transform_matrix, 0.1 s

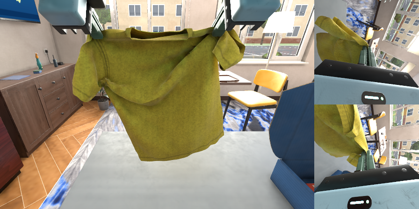R 581 -124 473, 85 0 -53, 53 1 85, 4. L 585 123 467, 85 1 -53, 53 0 85, 3. Base. Head 0 24. Camera 238 0 459, 91 0 -41, 0 -100 0
right matrix: -0.002 0.532 0.847 0.581 1.000 0.006 -0.002 -0.124 -0.006 0.847 -0.532 0.473; gripper: 0.004
left matrix: -0.011 0.534 0.845 0.585 1.000 0.005 0.010 0.123 0.001 0.845 -0.534 0.467; gripper: 0.003
base: 0.000 0.000 0.000
head: -0.001 0.421

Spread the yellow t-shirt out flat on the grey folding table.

right matrix: 0.000 0.531 0.847 0.581 1.000 0.006 -0.003 -0.124 -0.006 0.847 -0.531 0.473; gripper: 0.005
left matrix: -0.012 0.534 0.846 0.584 1.000 0.005 0.011 0.123 0.002 0.846 -0.534 0.468; gripper: 0.005
base: -0.009 0.000 0.000
